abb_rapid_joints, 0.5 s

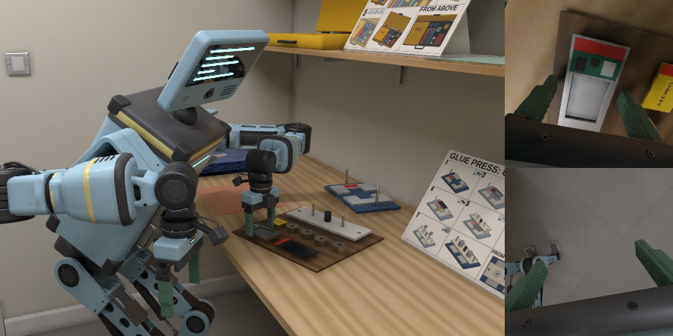R joints 75 105 -32 117 -76 93 -161, 354 -507 143, 0 0 -100, 0 -100 0, 110. L joints 121 27 -91 131 -93 90 73, 345 73 29, 0 0 -100, 52 86 0, 75. Torso joints 302. Base. Camera 698 -1227 613, -27 92 -28, 96 28 0
T_ROB_R: MoveAbsJ [74.6,104.7,-32.1,117.2,-75.7,93.4,-161.2], vmax, fine, tool0;
T_ROB_R: g_MoveTo 110.0;
T_ROB_L: MoveAbsJ [121.3,27.2,-91.5,131.1,-93.2,89.6,72.7], vmax, fine, tool0;
T_ROB_L: g_MoveTo 75.0;
Set_torso [302.1];
Set_base [0.0,0.0,0.0];

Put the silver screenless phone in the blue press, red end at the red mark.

T_ROB_L: MoveAbsJ [121.3,27.2,-91.5,131.1,-93.3,89.6,72.7], vmax, fine, tool0;
T_ROB_L: g_MoveTo 49.0;
